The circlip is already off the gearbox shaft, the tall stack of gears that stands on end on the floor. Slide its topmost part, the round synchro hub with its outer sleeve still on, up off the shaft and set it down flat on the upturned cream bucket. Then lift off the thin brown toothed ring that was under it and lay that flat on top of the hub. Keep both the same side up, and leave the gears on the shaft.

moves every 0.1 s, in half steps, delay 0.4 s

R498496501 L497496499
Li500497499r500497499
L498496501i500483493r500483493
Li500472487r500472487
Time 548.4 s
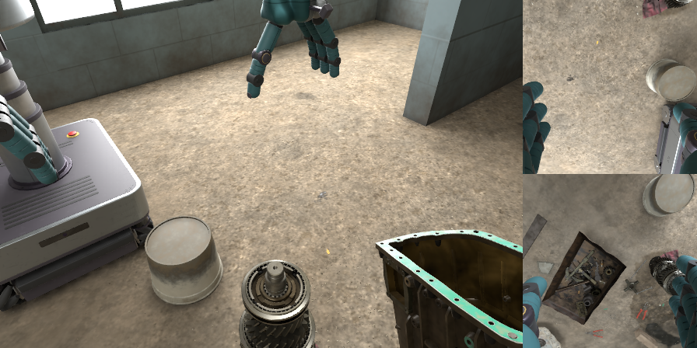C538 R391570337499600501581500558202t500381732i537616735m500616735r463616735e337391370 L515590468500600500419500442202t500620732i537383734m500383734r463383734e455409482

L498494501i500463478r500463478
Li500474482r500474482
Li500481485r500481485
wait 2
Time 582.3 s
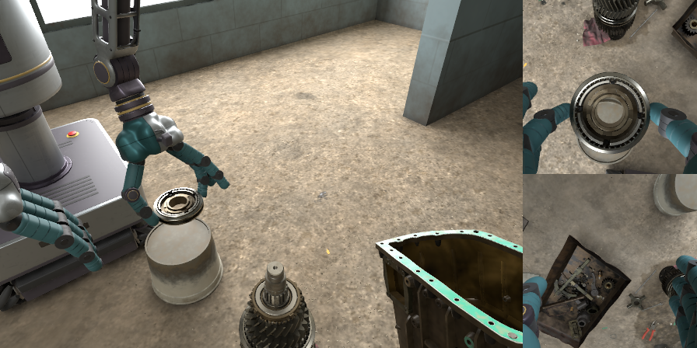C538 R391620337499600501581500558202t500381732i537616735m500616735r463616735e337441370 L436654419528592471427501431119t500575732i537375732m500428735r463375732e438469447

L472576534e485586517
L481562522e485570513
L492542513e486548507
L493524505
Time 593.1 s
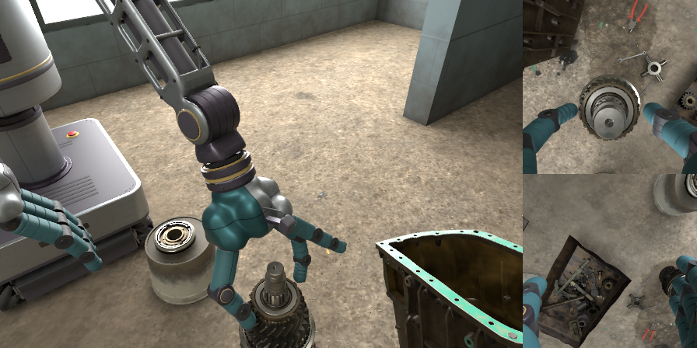C538 R391620337499600501581500558202t500381732i537616735m500616735r463616735e337441370 L500644345527592472428500431107t500570732i537343713m500434734r463336707e414490427

Lt500495500m500505500
Lt500495500i500496496m500505500
Lt500495500m500505500
Lt500495500m500500501
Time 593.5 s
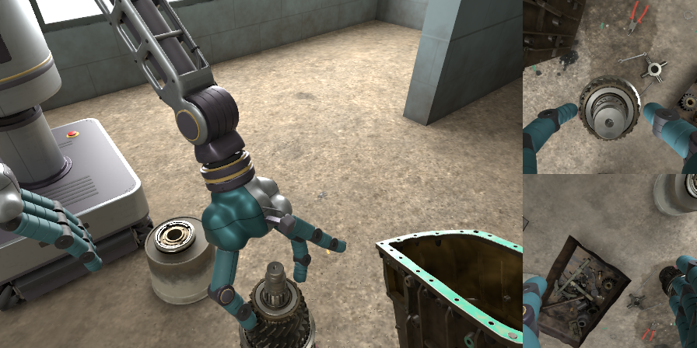C538 R391620337499600501581500558202t500381732i537616735m500616735r463616735e337441370 L500644344527592471428500431103t500568732i537341712m500437734r463336707e414490427

Lt500495500m500499500
Li500496497m500508499r500501501
Lt500487498i500501500m500524496r500508507
Lt500478496i500506505m500538492r500510508
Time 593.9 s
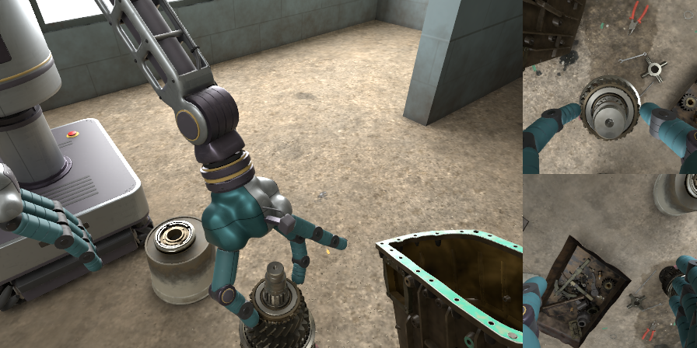C538 R391620337499600501581500558202t500381732i537616735m500616735r463616735e337441370 L500644344527592471428500431093t500562732i537340711m500441735r463336707e414490427

Lt500479496i500510508m500533493r500510508
Lt500479496i500510508m500530494r500510508
L497496502t500478496i500510508m500531493r500510507
L497494502i500509506m500532493r500511507
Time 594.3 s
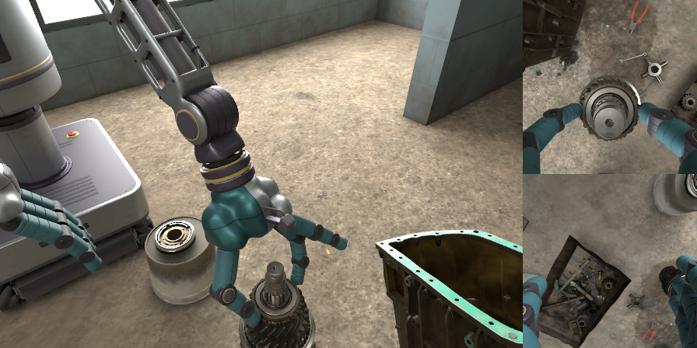C538 R391620337499600501581500558202t500381732i537616735m500616735r463616735e337441370 L500644344528592471428500431086t500560732i537342712m500445734r463343712e414490427

Lt500477496m500533493r500511507
L497492502t500476496i500504502m500534492r500511506
Li500506504m500536492r500511506
L497490502t500475495i500508504m500537491r500508504
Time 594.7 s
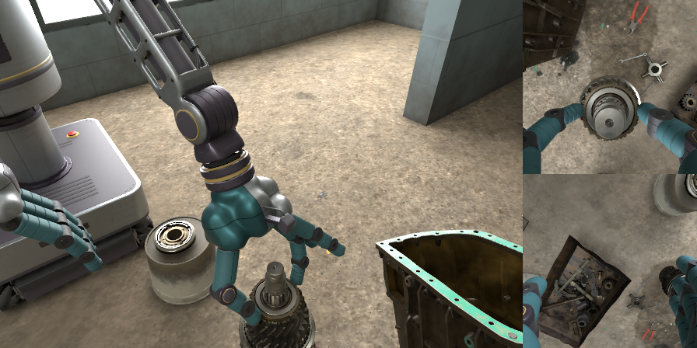C538 R391620337499600501581500558202t500381732i537616735m500616735r463616735e337441370 L500644344528592472428501431086t500559732i537354721m500445734r463355722e414490427

Lt500475495i500507504m500538491r500507504
L498488501t500474495i500505503m500539490r500506503
L498482501i500506503r500505502
L498470501
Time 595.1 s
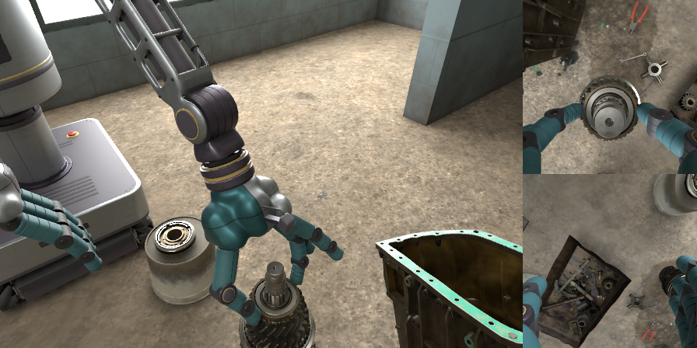C538 R391620337499600501581500558202t500381732i537616735m500616735r463616735e337441370 L500644345528592472428500431085t500558732i537362726m500445734r463368729e414489427

L497454502
L497440502i500503501r500501500
L499424503i500504501
L500410500
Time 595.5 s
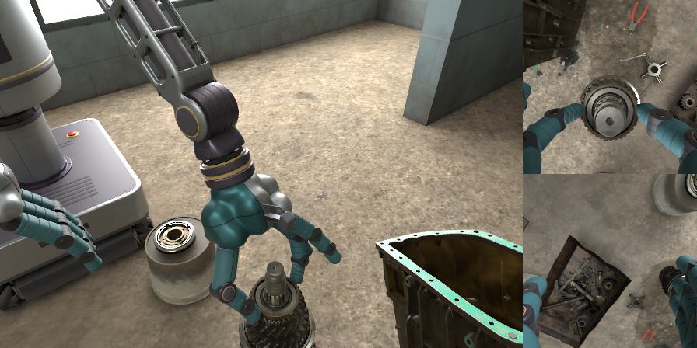C538 R391620337499600501581500558202t500381732i537616735m500616735r463616735e337441370 L500641344528592471428500431085t500558732i537370730m500445734r463375732e415486426

L501406502
L500414500
L501432502
L501450502
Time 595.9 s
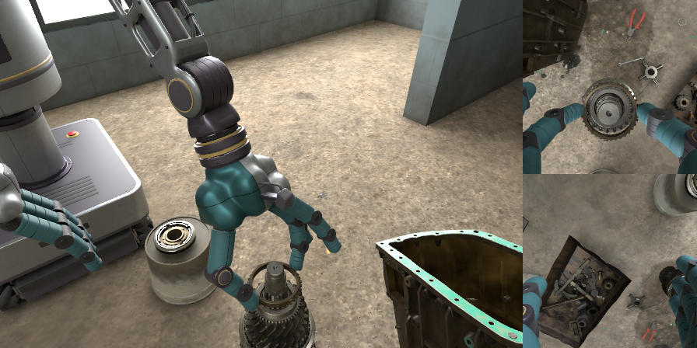C538 R391620337499600501581500558202t500381732i537616735m500616735r463616735e337441370 L500628345528591470428500431085t500558732i537375732m500445734r463376732e416469424

L499470503
L498484501
hold
hold
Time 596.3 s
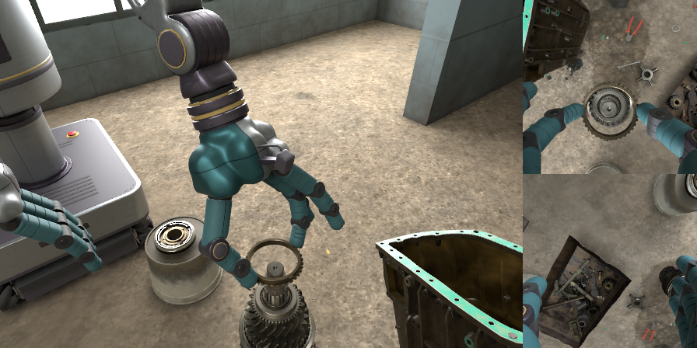C538 R391620337499600501581500558202t500381732i537616735m500616735r463616735e337441370 L500614344528592471428500431085t500558732i537375732m500445734r463376732e415456424

hold
L491494511
L481494522
L470494537
